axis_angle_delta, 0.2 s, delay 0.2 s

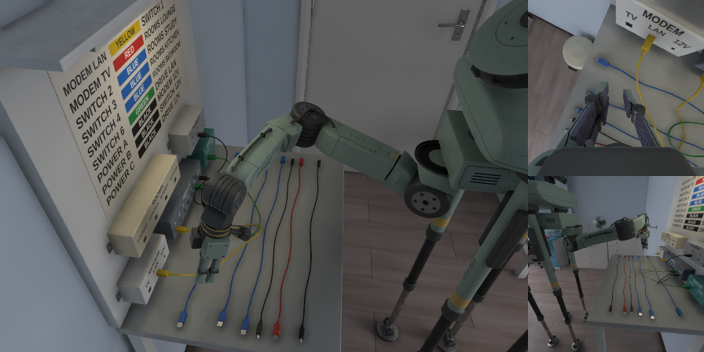R 754 265 127, 24 12 -96, 44 -90 0, 24. Base. Camera 530 758 894, 12 -74 -67, -99 -16 0

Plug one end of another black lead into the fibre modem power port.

position: -4.5 1.7 -0.2; rotation: -0.01 0.01 1.00 17.8
base: 0.0 0.0 0.0
